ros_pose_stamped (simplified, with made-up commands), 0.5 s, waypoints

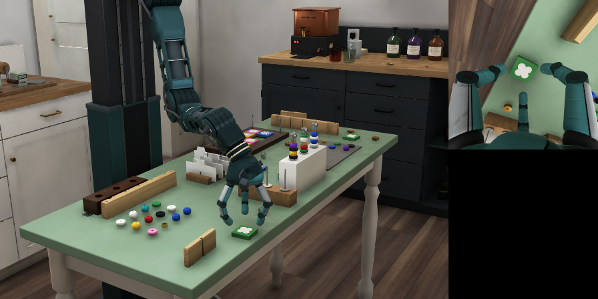R 531 -181 52, 0 0 -100, -99 -11 0, 69, tips 0 -43 152, 37 21 152, -37 21 152. Base. Camera 1330 -1225 644, -61 74 -30, 77 63 -2
pose: {position: {x: 0.5306, y: -0.1809, z: 0.0518}, orientation: {x: 0.746, y: -0.666, z: 0.001, w: 0.002}}
gripper: {position: 0.0686}
thumb: {thumb_x: 0.0000, thumb_y: -0.0425, thumb_z: 0.1525}
index: {index_x: 0.0369, index_y: 0.0213, index_z: 0.1524}
middle: {middle_x: -0.0370, middle_y: 0.0213, middle_z: 0.1523}
base: {forward: 0.0000, left: 0.0000, turn_left: 0.000}

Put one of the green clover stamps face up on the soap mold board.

pose: {position: {x: 0.5283, y: -0.1806, z: 0.0225}, orientation: {x: 0.759, y: -0.651, z: -0.002, w: 0.001}}
gripper: {position: 0.0691}
thumb: {thumb_x: 0.0000, thumb_y: -0.0411, thumb_z: 0.1525}
index: {index_x: 0.0360, index_y: 0.0210, index_z: 0.1524}
middle: {middle_x: -0.0363, middle_y: 0.0206, middle_z: 0.1524}
base: {forward: -0.0001, left: 0.0000, turn_left: 0.000}
